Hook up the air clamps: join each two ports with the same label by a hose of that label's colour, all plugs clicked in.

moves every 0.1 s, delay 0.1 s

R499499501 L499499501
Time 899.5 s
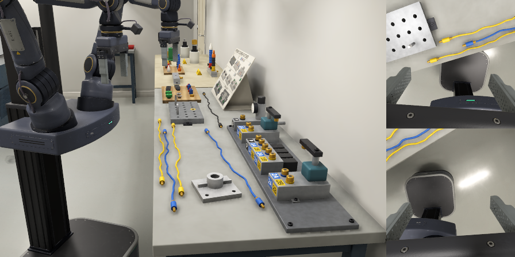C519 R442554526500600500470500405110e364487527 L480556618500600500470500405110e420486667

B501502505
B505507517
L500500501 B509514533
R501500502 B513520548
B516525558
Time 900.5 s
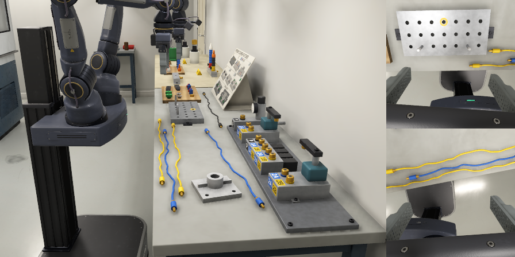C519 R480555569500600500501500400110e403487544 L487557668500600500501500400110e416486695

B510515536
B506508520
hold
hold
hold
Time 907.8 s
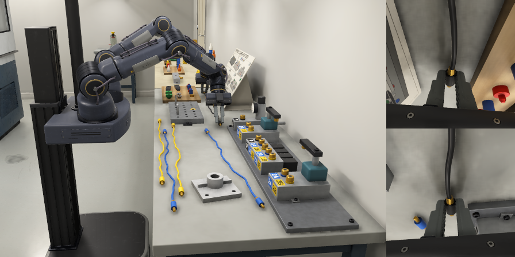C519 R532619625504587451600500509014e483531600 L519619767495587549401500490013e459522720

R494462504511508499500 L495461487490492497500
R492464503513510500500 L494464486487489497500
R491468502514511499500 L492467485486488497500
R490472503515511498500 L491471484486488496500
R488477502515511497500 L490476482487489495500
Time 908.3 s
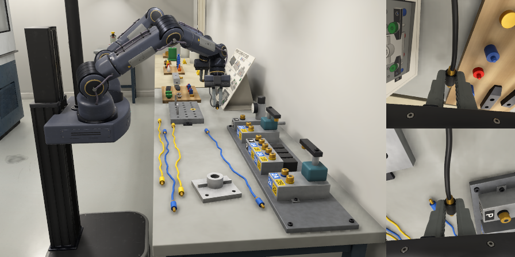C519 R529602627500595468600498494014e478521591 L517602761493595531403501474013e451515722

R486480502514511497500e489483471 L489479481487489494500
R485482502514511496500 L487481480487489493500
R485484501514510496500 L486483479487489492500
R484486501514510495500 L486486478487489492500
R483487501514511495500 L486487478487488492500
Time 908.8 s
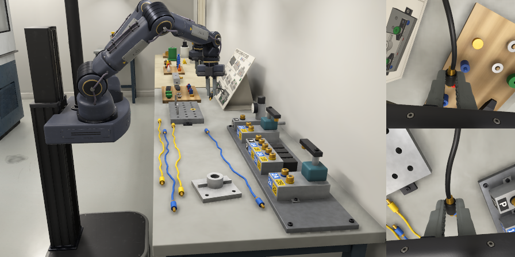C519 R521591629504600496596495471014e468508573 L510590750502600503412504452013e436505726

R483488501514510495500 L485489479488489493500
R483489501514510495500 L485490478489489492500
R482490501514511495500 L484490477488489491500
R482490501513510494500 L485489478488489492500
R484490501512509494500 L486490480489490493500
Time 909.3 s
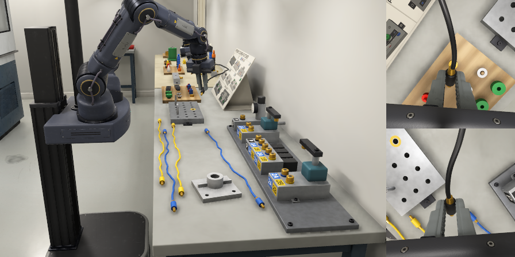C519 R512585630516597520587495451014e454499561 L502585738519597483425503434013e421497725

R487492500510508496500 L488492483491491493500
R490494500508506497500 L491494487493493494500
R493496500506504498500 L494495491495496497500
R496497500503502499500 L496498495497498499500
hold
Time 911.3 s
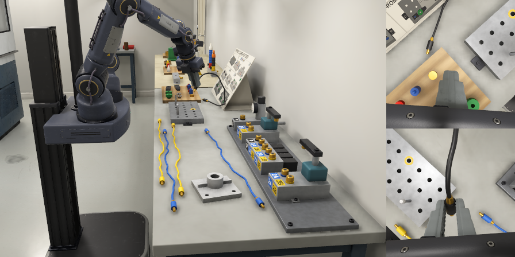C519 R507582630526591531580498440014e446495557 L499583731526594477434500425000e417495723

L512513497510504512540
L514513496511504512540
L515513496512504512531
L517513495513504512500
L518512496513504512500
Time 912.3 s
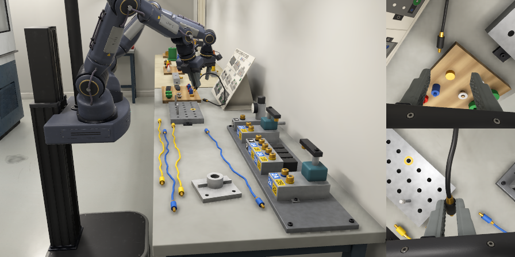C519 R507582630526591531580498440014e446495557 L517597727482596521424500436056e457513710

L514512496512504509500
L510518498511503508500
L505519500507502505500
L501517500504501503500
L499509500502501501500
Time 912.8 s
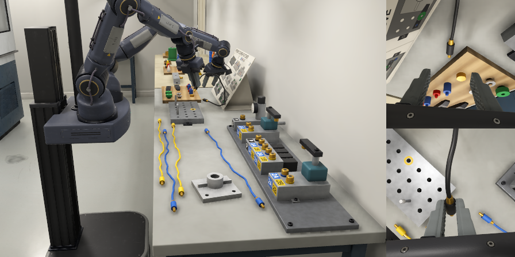C519 R507582630526591531580498440014e445495557 L524604726471588538420500440056e467524702

hold
L499499500
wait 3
L499500500
L499500501
hold
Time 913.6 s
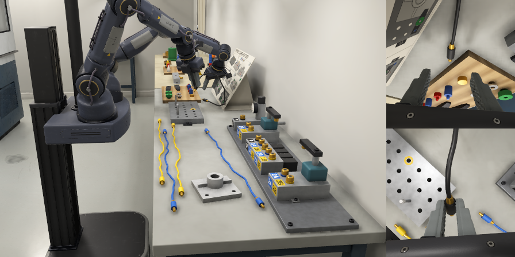C519 R507582630526591531580498440014e446495557 L524607726470587540420500440056e469525701

hold
hold
L495506504500500500466
L492515508
L491523511
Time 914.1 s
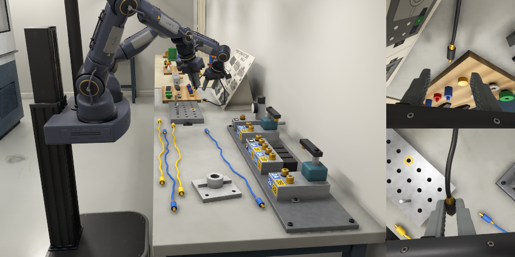C519 R507582630526591532580498440014e446495557 L523609727470587540420500440056e469526702

L491527510
L494525506
L498520502
L499516500
L499512499
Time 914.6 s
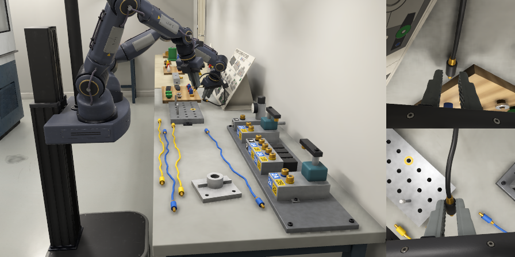C519 R507582630526591531580498440014e446495557 L520622731470587540420500440022e470530704

L499508499
L499504500
hold
hold
L499499499500501500478
hold
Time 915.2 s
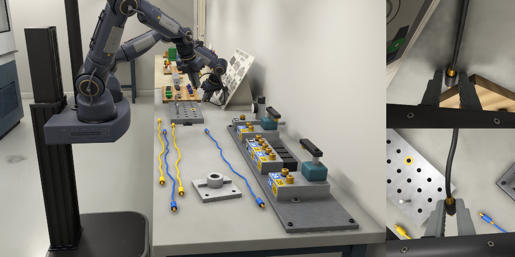C519 R507582630526591531580498440014e445495557 L520625731470587540420500440022e471532704

L499499500500500500500
hold
hold
hold
hold
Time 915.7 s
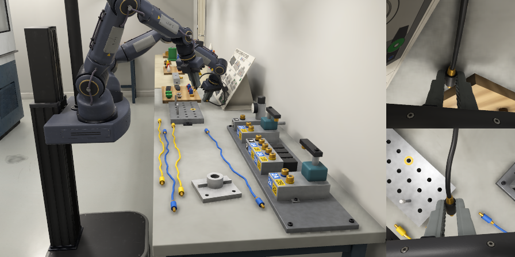C519 R507582630526591531580498440014e446495557 L520625731470587540419500441014e471532704

hold
R499499501501501499500 L500490498
R499499501502502498500 L501480497499500499500
R499499502502502498500 L500469495497498497500
R499499503503502498500 L498463493495497495500
R500499503503503496500 L497460491492495493500
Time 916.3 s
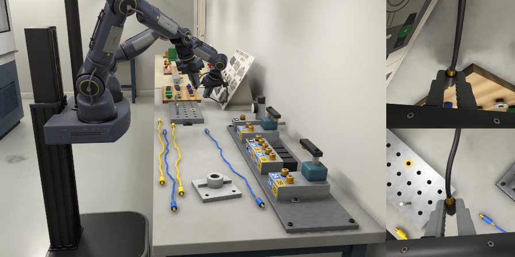C519 R507582631529590533579498438014e444494558 L521615730472589537420500439014e467524705

R500499503503504496500 L495461491489493491500
R500498504504505496500 L492465490488492489500
R501498505505505495500 L490470489489493488500
R500498505506505494500 L488474488489493488500
R500498505506506494500 L486479488489492488500
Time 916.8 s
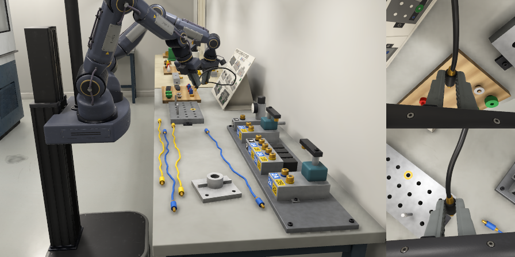C519 R508581633537585536574496432014e442492559 L518598725485597518428502431014e454511711

R500498505505506495500 L486482487489492487500
R500498505505506495500 L485483487489493487500
R501498504505506494500 L484485486489493487500
R501499504505505495500 L483487486490493487500
R500498504504504496500 L483488486490493487500
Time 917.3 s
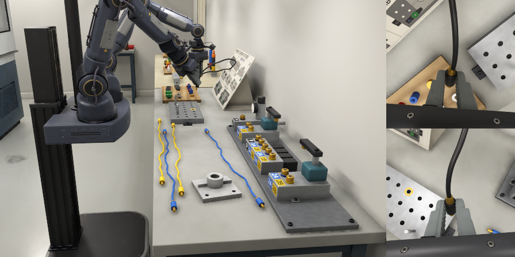C519 R509581636551576540565496424014e437489566 L509588717510599495440502420014e430496717

R500498503504504496500 L483488487491493487500
R500498502504504496500 L483489488491493488500
R499499501503503497500 L485491489492494490500
R499499501502502498500e500500503 L489493491494496492500
R499499500501502499500 L493495493496498494500
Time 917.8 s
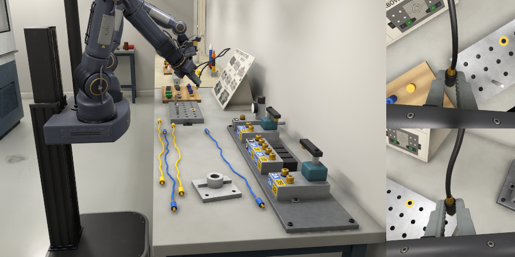C519 R509580638558570541560497420014e433486573 L502583712531594483450501413014e415491717

R500499499 L496497496
L498498499
hold
L499499500500499500500
hold
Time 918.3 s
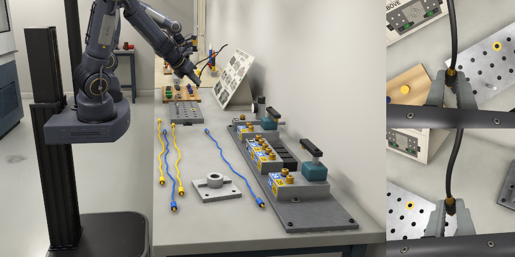C519 R509580638559570541559497419014e434486572 L500582710536591480452500412014e411490717

L499499499
hold
B500499500
B500493500
B500483500
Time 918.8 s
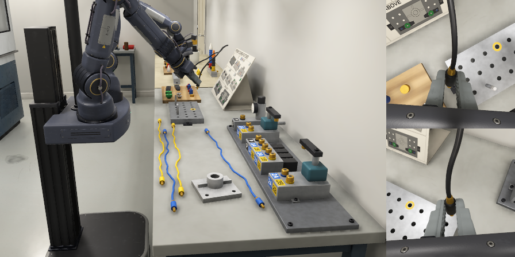C519 R509580637559570541559497419014e434486571 L500582710536591480453500412014e411490716

R499499498501500500500 B500472499
B500462499
B500454499
B500448499
B499442498
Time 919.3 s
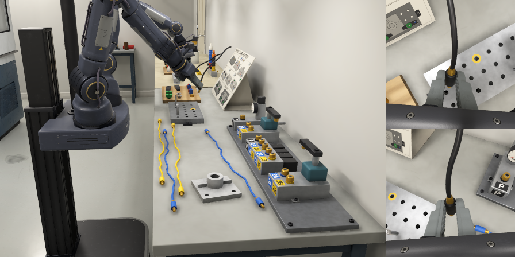C519 R511580618559570541558498419014e436486555 L502582690536591481452500412014e412490700

B499436498
B500435498
B500431499
R500500498 B500432499
B500434498
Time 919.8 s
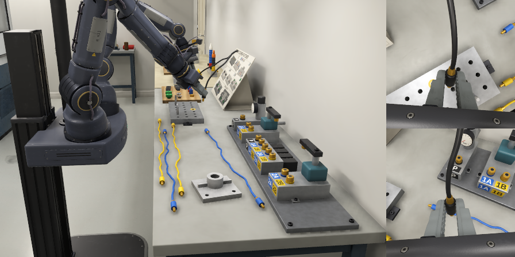C519 R515580579559570541558498419014e439486514 L506582651536591480452500412014e417490658

B499437498
B499442499
B500449499
B500456499
B500464499
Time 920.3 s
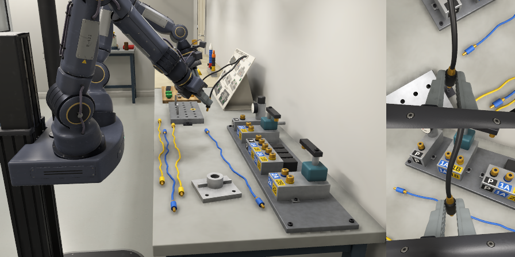C519 R517580548560569540558498418014e442486484 L510582620536591480451500413014e420490628

B500474499
B500484499
hold
hold
B500500500
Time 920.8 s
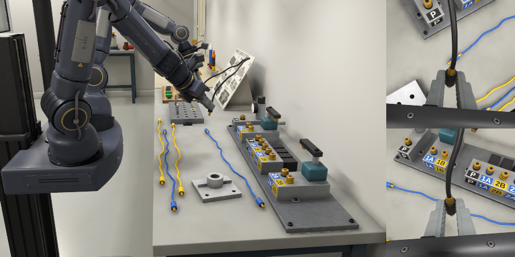C519 R518580540560569540557498418014e442486476 L510582612536591480451500413014e421490620

hold
R501500498 L501499498500500499500
R506501500501501499500 L506500497499499497500
R513502502502502497500 L513502496497497494500
R522503503502504495500 L522503495496495490500
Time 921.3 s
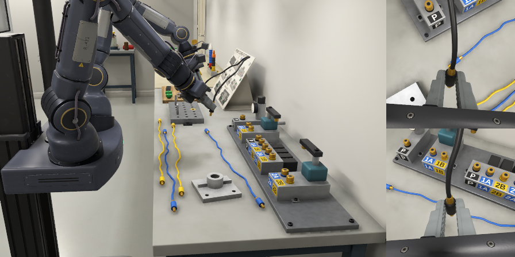C519 R521581541562568540556498417014e446488475 L513583612540589479453500412014e422490621

R529504504503505494500 L528503494495494487500
R535506505505506493500 L532504493494493484500
R539507504505506493500 L533505493493492483500
R540508503505506492500e537524502 L534505493494492483500
R539511503504507492500e536526503 L534506494494492484500
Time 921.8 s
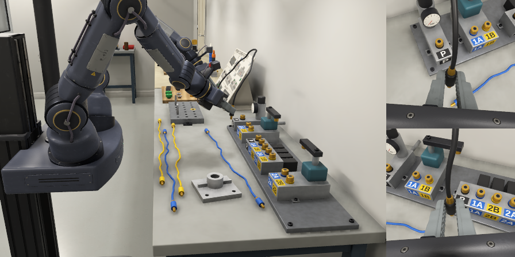C519 R539585542572559537547498412014e461496474 L529585608563574476464501407014e428494625

R537515501504506493500e535529502 L535509496494492483500
R533518499503504494500 L535511498494493483500
R527518501502503496500 L534515498496494486500
R520516503 L532519498497495490500
R513513504 L525518496
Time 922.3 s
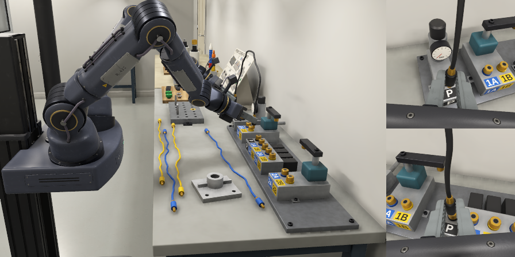C519 R558595544580549534539498408014e480512475 L550594607584551480477500403014e443519647

R508509503 L515513496500499498500
R503504501 L506506497
L501502498
R499499499 L499499499
hold
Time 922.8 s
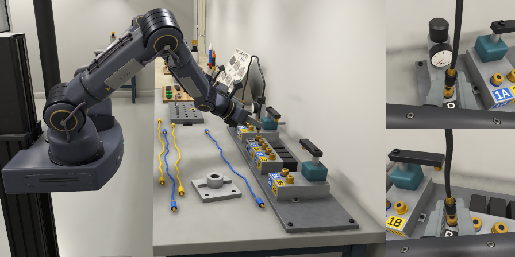C519 R560597545580549534539498408014e482515476 L554598606585549481478500402014e447524648

L500500499
R500503500500500499500 L501503500500500499500
R501506501 L501506501500500498500
R500507500 L501507501
R499505500 L500507500
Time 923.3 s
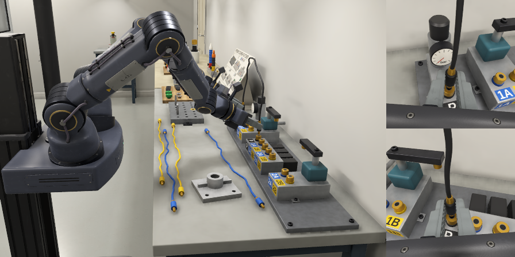C519 R561599545581548533539498408014e484517476 L555600606586548481478500402014e448527649

R499505500 L499507499
R499507499 L499507499
R499512499500500501500 L499512500500500501500
R499519499499500503500e506509505 L499518500500500502500
R498524499499500504500e506509507 L498522500499500504500
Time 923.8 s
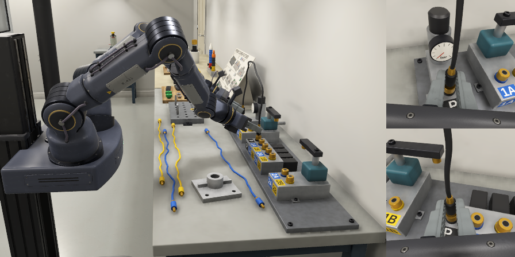C519 R561602545581547534539498408014e486520476 L555603606586547481478501402014e449531651

R497529499498500506500e507511507 L498526500499500506500
R497527499 L498526500
R497525499 L498520500
R498514499498499505500 L498512500500501505500
R498504499499499504500 L499504500500501503500
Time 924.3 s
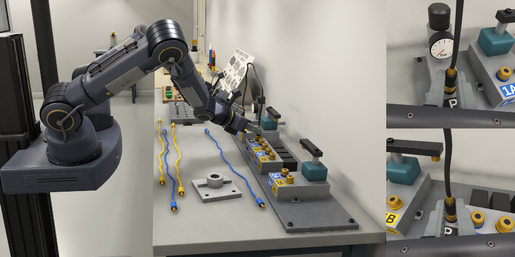C519 R561604545582546533539498408014e487522477 L555604606586546481478500402014e450534652

R499499499499499503500 L499500500501500502500
R499497500499500501500 L499498500501500501500
hold
hold
hold
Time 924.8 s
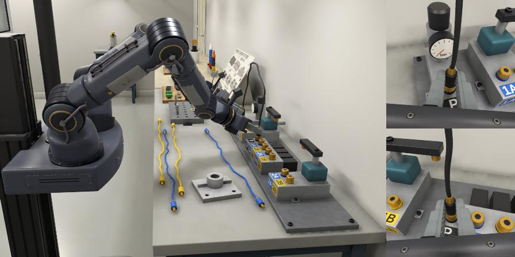C519 R561604545581548533539498408014e486520476 L555604606585548480477500403014e449532651

R498498499 L499499500
R498500499500500500511 L499500500500500500511
hold
hold
hold
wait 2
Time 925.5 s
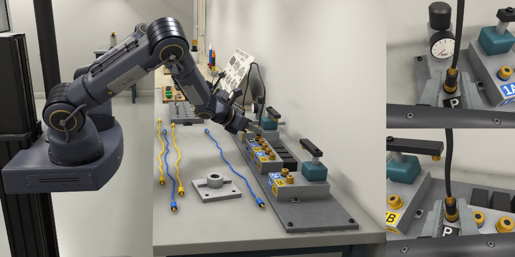C519 R561604545581548533539498408025e486520476 L555604606585548480478500403025e449532651

R498499499 L498500499
R491497496 L492497500
R482493491500500500504e492489494 L484494502500500500503
R473488484499500503500e483478492 L474489503501501502500
R467484479497501507510e473468492 L468486502502502505510
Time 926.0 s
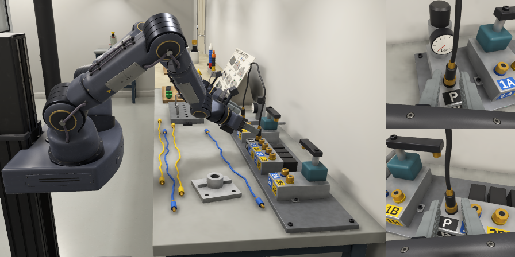C519 R554601542580550533539498408029e482515474 L549602607585549480477500403028e444528652

R468483474495501512500e462460498 L468484499503504509500
R473483473493501515508e456457508 L472484496504506512507
R482487481495501512500e465469513 L481488496504505510500
R490491489497501507500 L490493497502503506500
R494496492497500505500 L494496498501502505500
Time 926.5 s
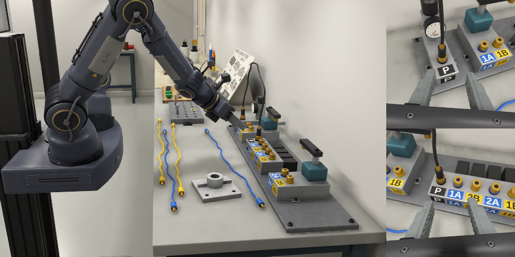C519 R541594531569567527538498408047e464497476 L537596606574563477469502405042e437508640

R493496492497500505500 L494495499501502504500
R493494491498500505500 L493494497502502504500
R493494491498500505500e485490513 L493495498502502504500
R493494492498500505505e489493508 L494494498501502504506
R493495491497500505500e496498489 L492495497502502505500
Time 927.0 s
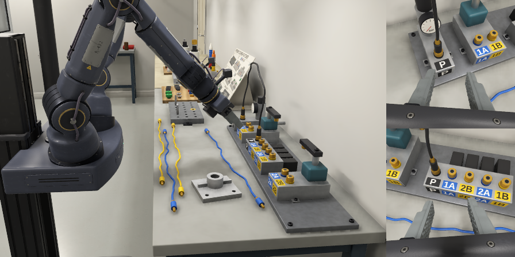C519 R538591527562575524538498408047e455491483 L534593606568569476466501406042e436501633

R492495487496499507500e502505467 L490494496503503506500
R491495482495498509500 L489492495503504507500
R490494481494496510504 L489491496504505509510
R490494478493494512500 L488491496505507511500
R491495474491492514500 L487492495506508512500
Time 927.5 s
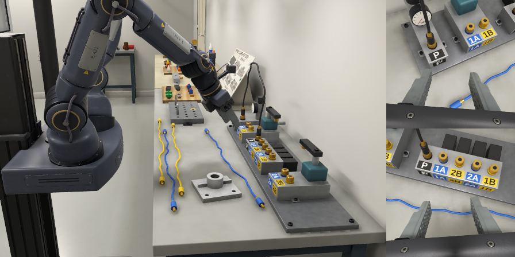C519 R534588518547586519544495410055e455494466 L528589604555580476457502410052e434494621

R493498473491490514500 L488494495507508513500e505493481
R495499473491489514500 L490495496508508513504
R497500473491488513500 L492497496508509512500
R499501474491488512500 L493498497508509512500
R500502475491488511500 L495499497508509511500
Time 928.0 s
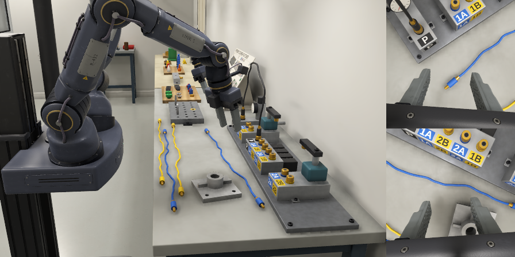C519 R532587503521597510562495422055e459498459 L523587602531593482443503418056e438492614

R501503475490487510500 L496501496508509511500
R502503475490486509500 L496502497509509511500
R503504477490486508500 L496502497509510510500
R504505478490486507500 L496502497509510510500
R506505479490485506500 L496504498509510510500
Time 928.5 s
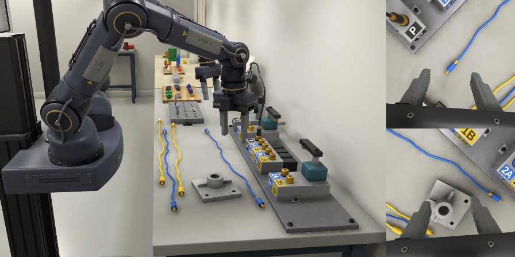C519 R533590491503600496581495441055e466503460 L522588600510599494429503430056e446494608

R507505480489485506500 L497505498510510509500
R507506481489485505500 L496506498510511508500
R508507482490485504500 L496506498510511508500
R509507482491484503500 L496507499511511508500
R509508483491484503500 L497508499511511507500
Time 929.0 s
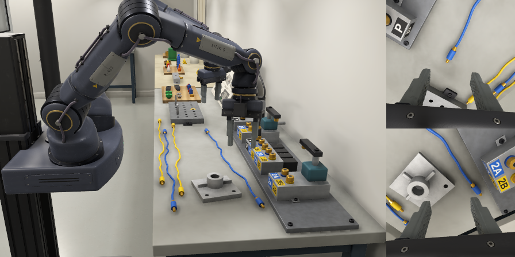C519 R538594480498597477595495469055e473508462 L520592599494599514415502447056e454498601

R509509484490484503500 L496509499510511506500
R509509485490484503500 L496510499510511506500
R508510486491484502500 L497512499511511506500
R508511487491484502500 L498514500511511505500
R507513489491484502500e509509502 L497515500511511505500
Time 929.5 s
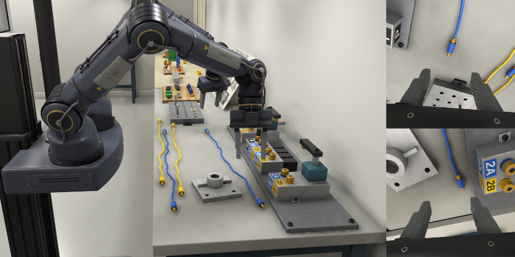C519 R543599472502592461600498499055e477513464 L519598599489593535406501466056e461501593

R506514492492485501500e508509501 L498516501509510504500
R503515494493487500500 L498516500507508503500
R501513497495490500500 L498515501506506502500
R501508499497494499500 L499511501504504501500
R500504500498497499500 L499506501
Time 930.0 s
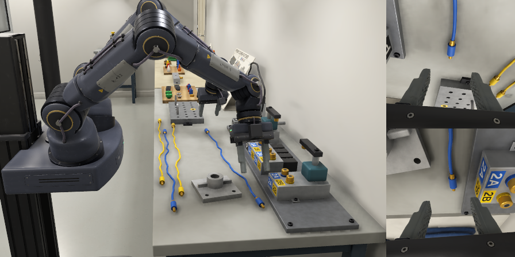C519 R545606469510587452598500520055e480515465 L519606599489587548402500479056e465505587

L499501500501501500500
R498499501500500500500 L499500500
hold
R499499500
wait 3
R501506495500500500471 L498506504500500500487
